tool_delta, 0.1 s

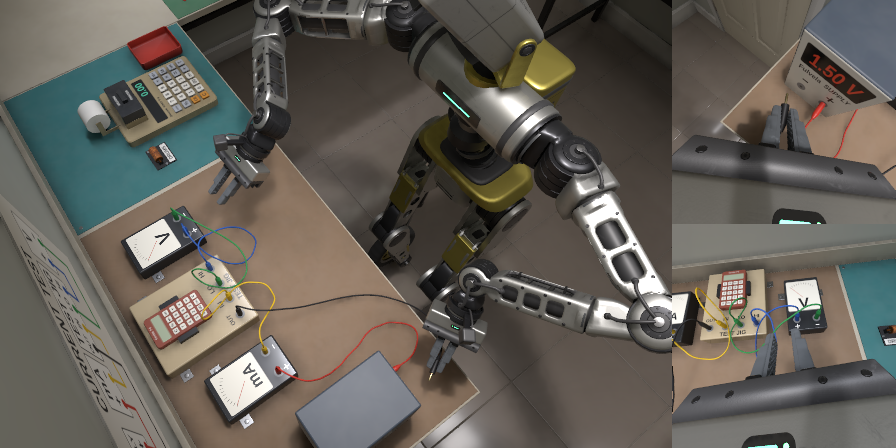R -242 999 594, -59 69 -41, -64 -11 76, 21. L 214 1072 248, -29 77 -57, -90 -1 44, 10. Base. Camera 1182, 1 89 46, 100 -1 0

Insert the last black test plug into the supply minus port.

R499536493496497501500 L492490497488500514490 B500500500
